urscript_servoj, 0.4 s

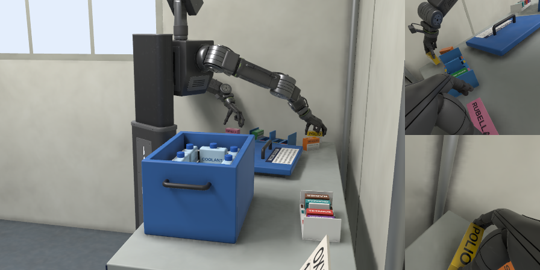R joints 62 39 -85 64 31 -53 111, 667 -316 64, 27 20 -94, 59 -81 0, 71, tips 13 -2 105, 20 82 106, 6 80 105, -8 36 48, -18 35 43. L joints 71 35 -100 80 122 -48 -46, 468 67 83, -34 -7 -94, -21 98 0, 81, tips 12 10 103, 20 -88 105, 6 -90 105, -8 -34 55, -18 -33 50. Torso joints 700. Base. Camera -1266 -1551 580, 66 71 -23, 73 -68 0
servoj([1.0794, 0.6733, -1.4914, 1.1235, 0.5444, -0.9278, 1.9350]) # right
rq_move(32) # right
set_thumb([0.013, -0.002, 0.105]) # right
set_index([0.020, 0.082, 0.106]) # right
set_middle([0.006, 0.080, 0.105]) # right
set_ring([-0.008, 0.036, 0.048]) # right
set_little([-0.018, 0.035, 0.043]) # right
servoj([1.2365, 0.6040, -1.7513, 1.4002, 2.1217, -0.8420, -0.8057]) # left
rq_move(0) # left
set_thumb([0.012, 0.010, 0.103]) # left
set_index([0.020, -0.088, 0.105]) # left
set_middle([0.006, -0.090, 0.105]) # left
set_ring([-0.008, -0.034, 0.055]) # left
set_little([-0.018, -0.033, 0.050]) # left
set_torso([0.700])
set_base([0.000, 0.000, 0.0000])

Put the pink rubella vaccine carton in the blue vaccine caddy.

servoj([1.1817, 0.8228, -1.4871, 1.3659, 0.7318, -0.9300, 1.5775]) # right
rq_move(77) # right
set_thumb([0.012, 0.008, 0.106]) # right
set_index([0.020, 0.078, 0.107]) # right
set_middle([0.006, 0.073, 0.105]) # right
set_ring([-0.008, 0.035, 0.048]) # right
servoj([1.1533, 0.5587, -1.7292, 1.2982, 2.1185, -0.8330, -0.8840]) # left
rq_move(20) # left
set_thumb([0.012, 0.003, 0.105]) # left
set_index([0.020, -0.083, 0.106]) # left
set_middle([0.006, -0.084, 0.105]) # left
set_ring([-0.008, -0.034, 0.054]) # left
set_little([-0.018, -0.033, 0.049]) # left
set_base([0.000, 0.000, 0.0002])
